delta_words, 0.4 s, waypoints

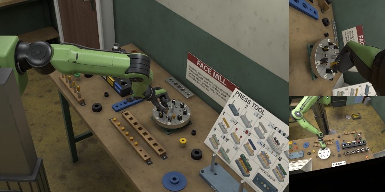R 95 1152 1350, 52 83 -19, 36 -1 93, 3, tips 15 33 124, 16 58 126, 7 45 63, -10 43 56. Base. Camera 2063, 0 62 78, 100 1 0

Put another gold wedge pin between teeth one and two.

R right 2 down 6 away 2 tipaway 1 ccw 1 tipleft 2 close 3t501508498i501492498m500499501r500499501 B500500500
